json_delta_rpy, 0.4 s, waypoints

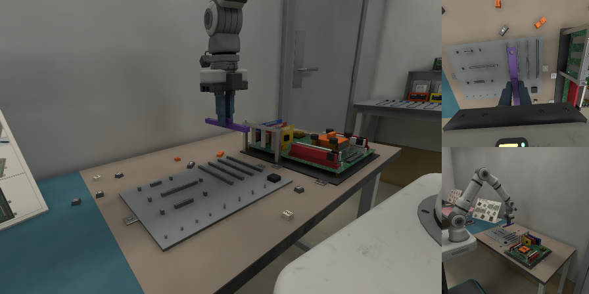R 546 -29 152, 0 1 -100, 11 -99 -1, 14. Base. Camera 83 274 268, 81 -50 -32, -54 -84 -3

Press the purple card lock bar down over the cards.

{"arm": {"position": {"x": 45.5, "y": -134.1, "z": -1.6}, "rotation": {"roll": -0.4, "pitch": -0.1, "yaw": 0.0}, "grip": 0.00}, "base": {"forward": 0.2, "left": 0.0, "turn_left": 0.0}}
